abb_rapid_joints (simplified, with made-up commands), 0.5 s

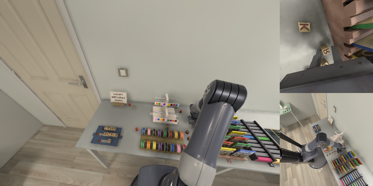R joints 24 49 90 -32 38 4, 471 -256 26, -2 -34 -94, -4 -94 34, 32. Torso joints 495. Base. Camera 26 161 730, 76 8 -65, 10 -100 0
MoveAbsJ [23.5,49.2,90.2,-31.6,37.8,4.0], v10, fine, tool0;
g_MoveTo 32.1;
Set_torso [494.9];
Set_base [0.0,0.0,0.0];

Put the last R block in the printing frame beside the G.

MoveAbsJ [23.3,49.0,90.3,-31.5,38.0,4.0], v10, fine, tool0;
g_MoveTo 0.0;
